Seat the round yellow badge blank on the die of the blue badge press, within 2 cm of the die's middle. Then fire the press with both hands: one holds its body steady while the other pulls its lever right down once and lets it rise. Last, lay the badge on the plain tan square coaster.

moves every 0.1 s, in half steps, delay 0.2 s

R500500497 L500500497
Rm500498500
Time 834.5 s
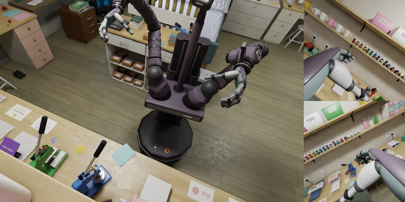C552 R466617442544550425415498448114t515476637i521609641m504609641r487610636l472611618e514655543 L568616359409531473474508596114t515524637i521391641m504391641r487390636l472389618e670638463

Ri498500500m500476498r500488501l500497502
Ri496500500m501443479r501451491l498472508
Ri495500500m502434452r502429464l501433494
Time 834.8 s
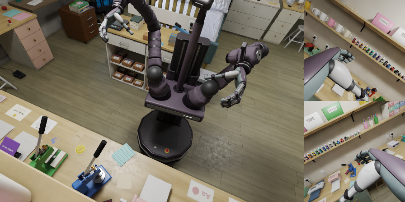C552 R466617442544550425415498448114t515476637i521609641m504608641r487610636l472611618e514655543 L568616359409531473474508596114t515524637i521391641m504391641r487390636l472389618e670638463

Ri496500500m502455446r504440438l505425460
Rm502482463r502471451l507454439
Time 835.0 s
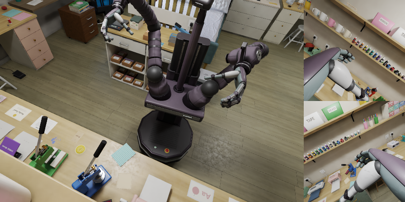C552 R466617442544550425415498448097t515476637i518609641m505566629r488576633l471593625e514655543 L568616359409531473474508596114t515524637i521391641m504391641r487390636l472389618e670638463

Rr502494476l504487456
Rm500499495r501499492l502502480
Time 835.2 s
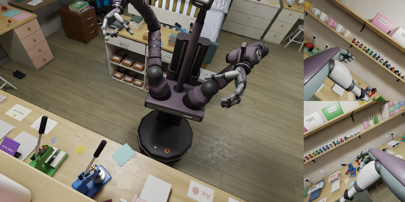C552 R466617442544550425415498448082t515475637i515609641m506536585r491532580l476529584e514655543 L568616359409531473474508596114t515524637i521391641m504391641r487390636l472389618e670638463

Rt500501500i500499500r500501494l501502494
R497506492t500511502i500488500r500501495 L496500496500502500500
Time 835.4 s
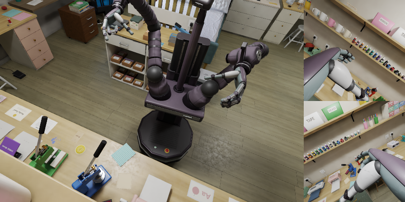C552 R466617442544550425415498448082t515475637i515609641m507535582r491531576l477530567e514655543 L568616359409531473474508596114t515524637i521391641m504391641r487390636l472389618e670638463

R493518482500502500500t500513502i500488500 L487500490500506497500
R484538465499504501500t500515502i500488500 L473500482500512494500
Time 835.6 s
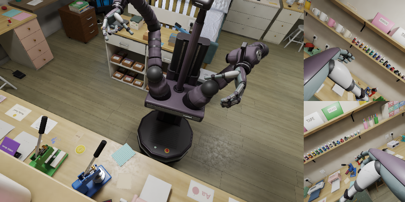C552 R466617442544550425415498448081t515476637i515609641m506535580r491532572l478532564e514655543 L568616359409531473474508596114t515524637i521391641m504391641r487390636l472389618e670638463

R475558448496508501500i500488500 L459500474497518492500
R466578431496510501500i500488499 L446500464496524487500
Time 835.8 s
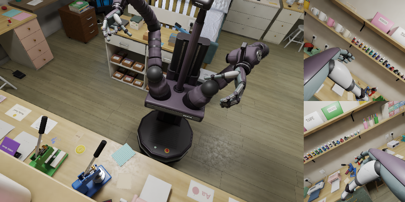C552 R465620440543550425414497449064t515487639i515597641m506535580r491532570l478532563e514655543 L567616358409532476477508597114t515524637i521391641m504391641r487390636l472389618e670637461

R463590420496512501500i500488494 L433500460494530486500
R461596414496512501500t500504498i500495497 L426502459494532483500
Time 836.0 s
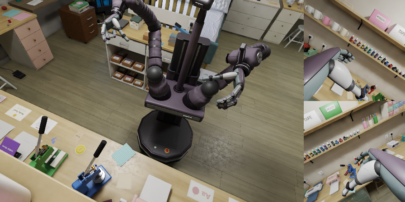C552 R463624436542549424413496450055t515493643i515591641m506535580r491532570l478532563e515655543 L564617357408534479481509598114t515524637i521391641m504391641r487390636l472389618e670637458

R459600413496514504500t500508496i500496494 L420506459493532482500
R458600414496514504500t500509494i500499500 L417510464490532482500
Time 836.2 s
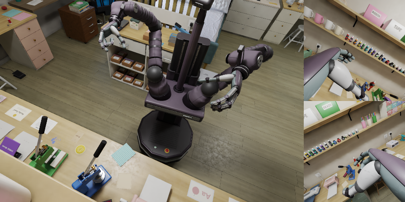C552 R459633428539548421412495454050t515494640i515582636m506535580r491532570l478532563e516654543 L557617353409539489493512599114t515524637i521391641m504391640r487390636l472389618e668633447

R456602416497516503500t500508501i501489495m500500498r500500498l500500498e504458470 L416514469487530482500
R456602416497518503500t500498501i500499498m501500500r499500500l500499500e499448460 L415518473486530480500
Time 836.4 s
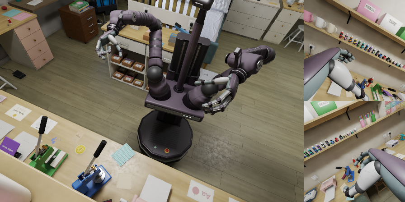C552 R456639422536548420410494456044t515499638i515581635m506535580r491532570l478532563e516653542 L552618351410542494500513599114t515524637i521391641m504391640r487390636l472389618e666631444

R456602419500518503500t500502496i500501499r499500500 L412522476483528480500
R456604419501518504500t500512495i500495501m500500499r500500499l500500499 L411526480480526478500
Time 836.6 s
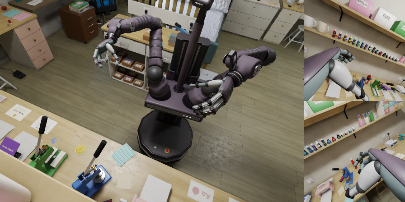C552 R452650414531547418408493461037t515503639i516575632m506535579r491532569l478532562e516648538 L543620349412548502512518598114t515524637i521391641m504391640r487390636l472389618e660628434

R456604421501520504500t499501495i499502500m499500500r501500500l500501500 L409532484478524479500
R455606423501520504500t500504501i500495498m500500499r501500499l500501499 L409536487477522478500
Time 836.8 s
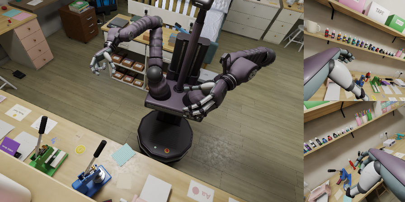C552 R449656409528548417407492464039t516503635i515579633m507535580r491532570l478531563e516645536 L538621348415552506519520596114t515524637i521391641m504391640r487390636l472389618e657626431

R455606426503520503500t501508501i501491496m500500496r500501497l500501497 L409538490477520478500
R455606426504520501500t500497498i500503500m500500501r500500501l500500501 L407540493474518478500
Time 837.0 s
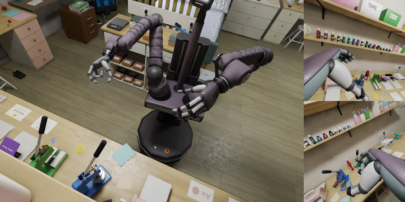C552 R445665402523548416405491469033t515508633i515576633m506535579r491532569l478532562e515639530 L531624346419558508527525593114t515524637i521391641m504391640r487390636l472389618e650623428

R455606429504522501500 L407540496473518476500e369464518
R455608431506522503500i499510502 L404544496470516476500e369472518
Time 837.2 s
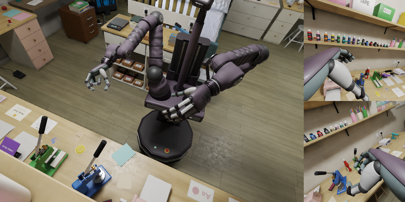C552 R440675394517550415404491475025t516513634i516570631m507535577r491533568l478532560e513627515 L521629346424565509535530589114t515524637i521391641m504391640r487390636l472389618e637618428

R454610433507522501500 L404546496470514476500
R455612434508522500500t499499500 L402550497470512476500
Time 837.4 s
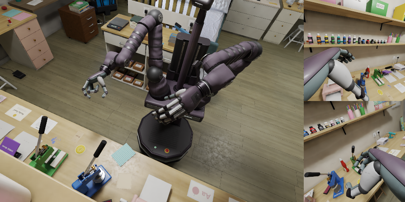C552 R436684388512551415402491481037t515504632i515579633m506535580r492532570l478532563e510620502 L514633345429570507542534584114t515524637i521391641m504391640r487390636l472389618e626615430

R455612437510522498500t498500500 L402554497470510476500
R457614438513522498500t500501500 L404556496471508475500
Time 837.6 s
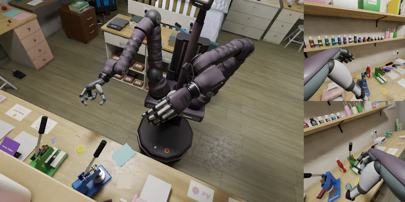C552 R432691384508553415402491485039t515504632i515580633m506535580r492532570l478532563e508618495 L508636345433574504546538580114t515524637i521391641m504391640r487390636l472389618e621615430

R458612440514522497500t501500500 L404556496470508476500
R461614440517522497500 L405556494470506476500
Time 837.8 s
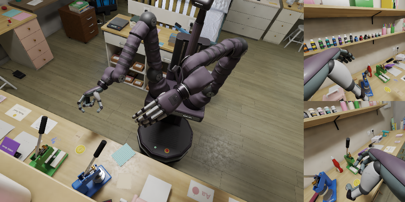C552 R428701379503555417401492491039t514504632i515580633m506535580r492532570l478532563e501616483 L500640344438579499551541576114t515524637i521391641m504391640r487390636l472389618e613614430

R464614440518522495500 L405558494469506478500
R465614438521522493500 L408556492469504478500
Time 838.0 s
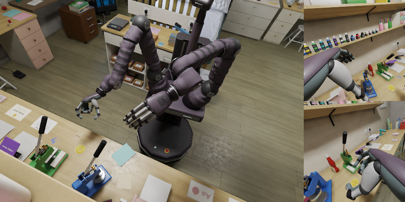C552 R423713373497559419400493498038t515504632i515580633m506535580r492532570l478532563e487619471 L490647343445583493557544570114t515524637i521391641m504391640r487390636l472389618e600615430

R469614437522522491500 L412558490467504479500
R472608437525520491500 L423554487469504484500
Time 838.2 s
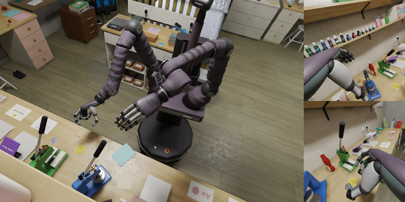C552 R421720369494562422400494503039t515504632i515580633m506535580r492532570l478532563e482621468 L485650342449585487560545566114t515524637i521391641m504391640r487390636l472389618e596616430

R478602440527518490500 L438550487472504486500
R484584451524514490500 L455540489476504490500
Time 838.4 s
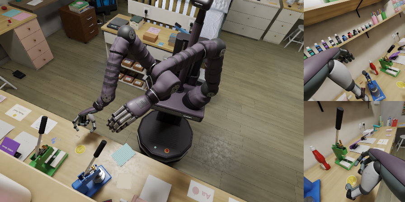C552 R417732363491569428401497510039t515504632i515580633m506535580r492532570l478532563e470629457 L476657340455587478564548560114t515524637i521391641m504391640r487390636l472389618e583619431

R490562462517510491500 L470530493482502493500
R495538476511506494500 L483518497
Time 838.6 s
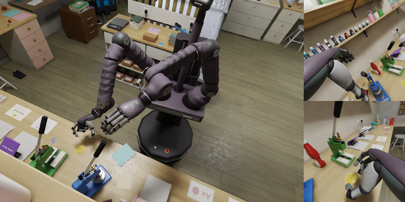C552 R415739359490573432401499513039t515504632i515580633m506535580r492532570l478532563e467632453 L472660339457587474566550557114t515524637i521391641m504391640r487390636l472389618e580620431

L494508500494500497500
hold
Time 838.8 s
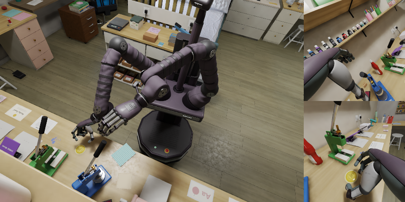C552 R414745356490577437401501517039t515504632i515580633m506535580r492532570l478532563e463637446 L469663338459586469567551553114t515524637i521391641m504391640r487390636l472389618e575622432

hold
hold
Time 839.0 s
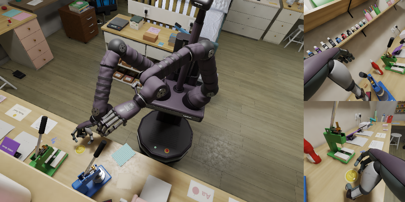C552 R414746355490578438401501517039t515504632i515580633m506535580r492532570l478532563e462638446 L469663338460586468568551553114t515524637i521391641m504391640r487390636l472389618e575623433

hold
hold
L504498501
R503496503 L506496503
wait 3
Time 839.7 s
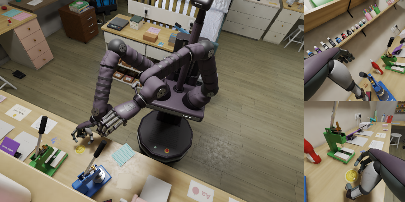C552 R414746355490578438401501517039t515504632i515580633m506535580r492532570l478532563e462638446 L469663338460586468568551553114t515524637i521391641m504391640r487390636l472389618e575623433

R501498501
R493510496
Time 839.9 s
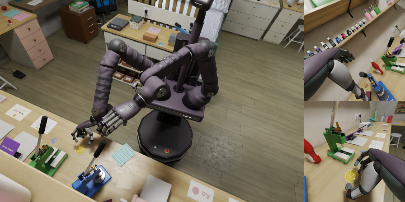C552 R414746356490578438401501517039t515504632i515580633m506535580r492532570l478532563e462638446 L469663338460586468568551553114t515524637i521391641m504391640r487390636l472389618e575622433

R484526490
R471550483e464546474
R464564479
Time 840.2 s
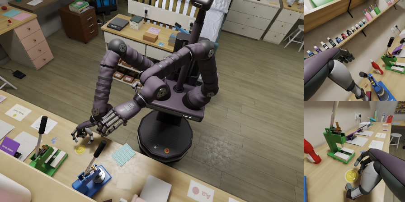C552 R414746355490578438401501517039t515504632i515580633m506535580r492532570l478532563e462638445 L469663338460586468568551553114t515524637i521391641m504391640r487390636l472389618e575622433

R469568484
R481560490
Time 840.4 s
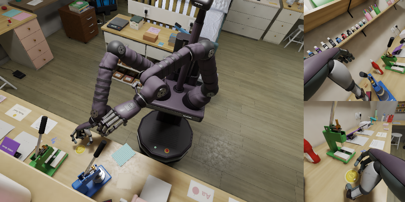C552 R412749354490578438401501517039t515504632i515580633m506535580r492532570l478532563e460641443 L469663338460586468568551553114t515524637i521391641m504391640r487390636l472389618e575622433

R493548496
R500538500
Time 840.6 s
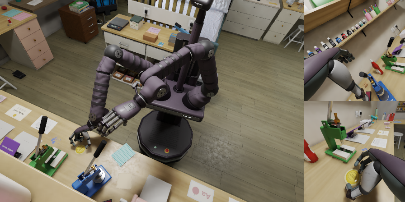C552 R408756352491578438401501517039t515504632i515580633m506535580r492532570l478532563e456646441 L469663338460586468568551553114t515524637i521391641m504391640r487390636l472389618e575623433

R501524501
hold
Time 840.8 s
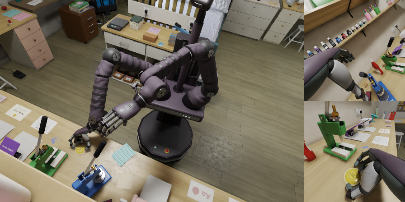C552 R407760352490578438401501517039t515504632i515580633m506535580r492532570l478532563e454649439 L469663338460586468568551553114t515524637i521391641m504391640r487390636l472389618e575622433

Rt499500500
hold
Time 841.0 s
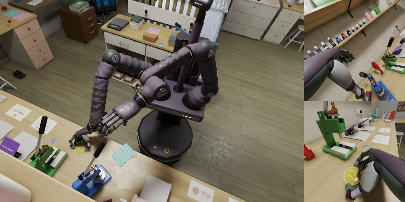C552 R407762352490577438401501517038t516504632i516579632m506535580r492532570l478532563e454650438 L469663338460586468568551553114t515524637i521391641m504391640r487390636l472389618e575622433

Rt498500500i499502501
Ri498502501
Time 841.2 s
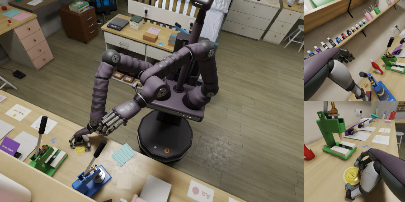C552 R407762352490577437401500517038t517504631i516579632m506535580r492532570l478532563e454651438 L469663338460586468568551553114t515524637i521391641m504391640r487390636l472389618e575622433

R504512499t498506493i499496493
R504516493
R503516491t499505493i500495493
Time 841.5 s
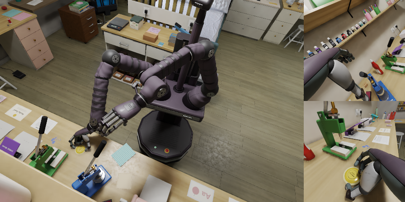C552 R407762352490577437401500517038t516504631i516579632m506535580r492532570l478532563e454651438 L469663338460586468568551553114t515524637i521391641m504391640r487390636l472389618e575623433

R503508494t499503496i500495497
R503504497t499506497i500495498
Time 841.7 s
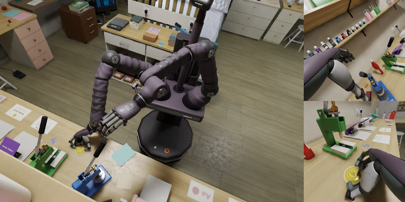C552 R407763351490578438401501517031t516509624i515575624m506535580r492532570l478532563e453652437 L469663338460586468568551553114t515524637i521391641m504391640r487390636l472389618e575623433

Ri500495500
Rt499501499i500499499
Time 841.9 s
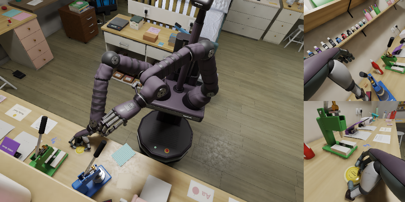C552 R407764350490578438401501517028t516511622i515572623m506535580r492532570l478532563e453652437 L469663338460586468568551553114t515524637i521391641m504391640r487390636l472389618e575623433

Rt499503499i500496499m500500498r500500498l500500498
R504494501t499505499i500494498m500500496r500500496l500500497
R504478501l500500497
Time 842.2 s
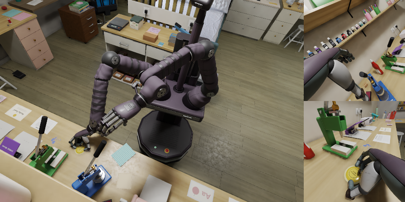C552 R407764350490578438401501517027t516512622i515573623m506535580r492532570l478532563e453652436 L469663338460586468568551553114t515524637i521391641m504391640r487390636l472389618e575623433

R504460501m500500496r500500496l500500497
R503442500m500500496r500501496l500500497
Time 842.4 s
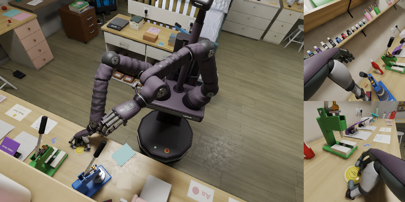C552 R407764350490578438401501517027t516512622i515573623m506535577r492532567l478532561e453652436 L469663338460586468568551553114t515524637i521391641m504391640r487390636l472389618e575623433

R513436496500496500500
R527436487500492500500m500500496r500501497l500501497
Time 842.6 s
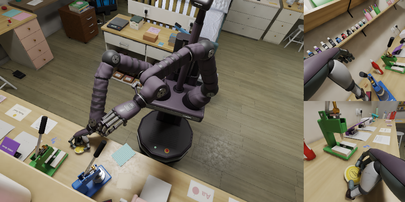C552 R407759350490578438401501517027t515512622i515573623m506535574r492533564l478532558e455649438 L469663338460586468568551553114t515524637i521391641m504391640r487390636l472389618e575623433

R549446472500484500500m500500496r500501497l500501497
R576464456500478500500
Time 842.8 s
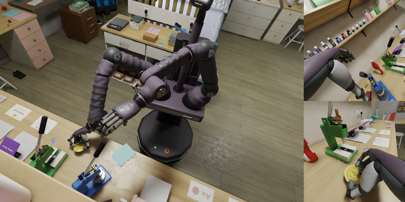C552 R408755350491578438401501516027t515512622i515573623m506535573r491533563l478532557e456647439 L469663338460586468568551553114t515524637i521391641m504391640r487390636l472389618e575622433

R595480442500470500500m500501496r500501497l500501497e511494489
R607494436500468500500e507502482
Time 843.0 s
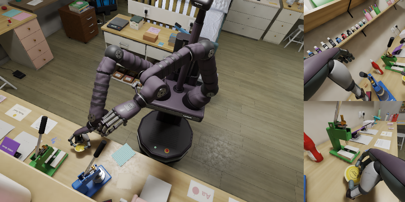C552 R412751348493578438401501512027t515512622i515573623m506535570r491534561l478533555e458644440 L469663338460586468568551553114t515524637i521391641m504391640r487390636l472389618e575622433

R608498438499466501500r499501498l499501498
R604500439499468501500m500502499r499502499l499501499
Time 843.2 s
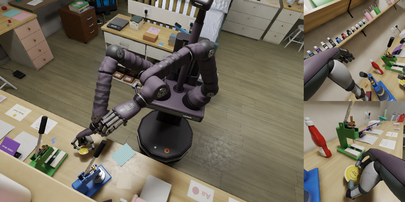C552 R420750342499578437400501504027t515512622i515573623m506536568r491534559l478533554e459643439 L469663338460586468568551553114t515524637i521391641m504391640r487390636l472389618e575622433

R590498448499472501500
R571498458500478500500
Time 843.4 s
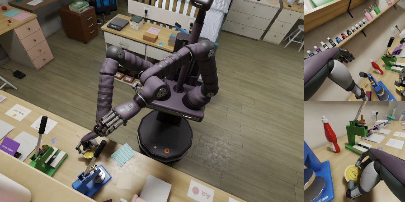C552 R429750337504578437400501494028t515512622i515573623m506536567r491535558l477534552e460644438 L469663338460586468568551553114t515524637i521391641m504391640r487390636l472389618e575622433

R546498475
R525498488
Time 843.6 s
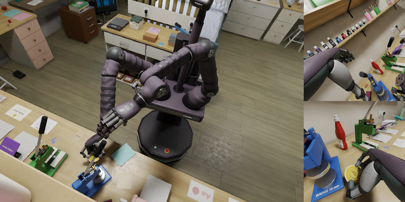C552 R436750333509578438401500486028t515512622i515573623m506538566r490536558l477535552e461644436 L469663338460586468568551553114t515524637i521391641m504391640r487390636l472389618e575622433

R511498497
R506498500500498500500
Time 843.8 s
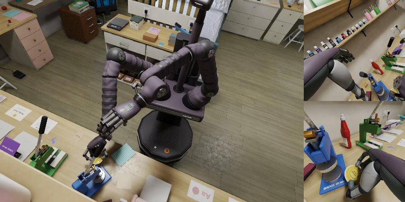C552 R440750330511578438402501483028t515512622i515573623m506538566r490536558l477535552e461644434 L469663338460586468568551553114t515524637i521391641m504391640r487390636l472389618e575622433

R503498500
hold
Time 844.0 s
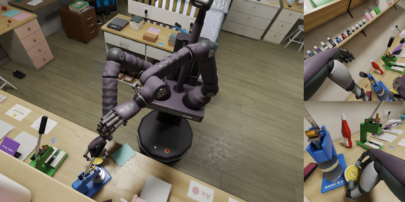C552 R441750330512578438402501482028t515512622i515573623m506538566r490536558l477535552e461644434 L469663338460586468568551553114t515524637i521391641m504391640r487390636l472389618e575622433

hold
R504498490
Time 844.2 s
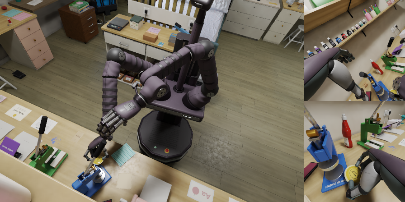C552 R441750330512578438402501482028t515512622i515573623m506538566r490536558l477535552e461644434 L469663338460586468568551553114t515524637i521391641m504391640r487390636l472389618e575622433

R507500473
R512500453
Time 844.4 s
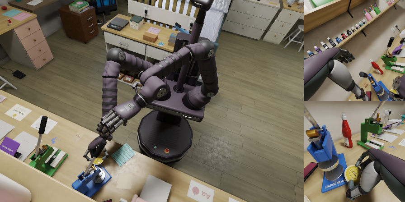C552 R441750330512578438402501482028t515512622i515573623m506538566r490536558l477535552e461644434 L469663338460586468568551553114t515524637i521391641m504391640r487390636l472389618e575622433

R513502438
R514504430500502500500
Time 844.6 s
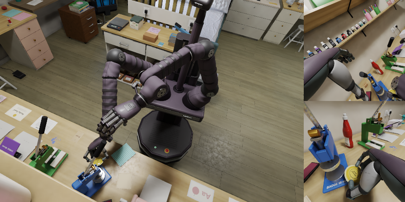C552 R441750328512578438402501482028t515512622i515573623m506538566r490536558l477535552e461645433 L469663338460586468568551553114t515524637i521391641m504391640r487390636l472389618e575622433

R517504428
R515506433e499540455
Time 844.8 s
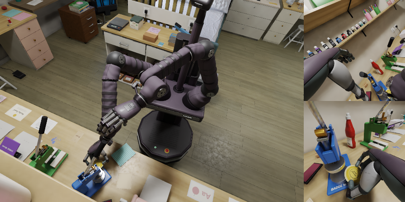C552 R442751321512578439402501482028t515512622i515573623m506538566r490536558l477535552e462648428 L469663338460586468568551553114t515524637i521391641m504391640r487390636l472389618e575622433

R515508442
R509514462
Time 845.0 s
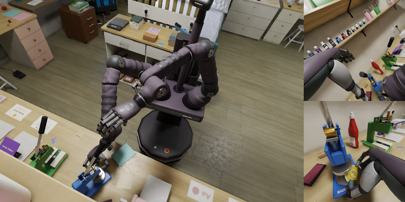C552 R443751316512578439402501482028t515512622i515573623m506538566r490536558l477535552e462650425 L469663338460586468568551553114t515524637i521391641m504391640r487390636l472389618e575622433

R507514479t500503499i501495499l500501500
R504508493t500501500i500498500
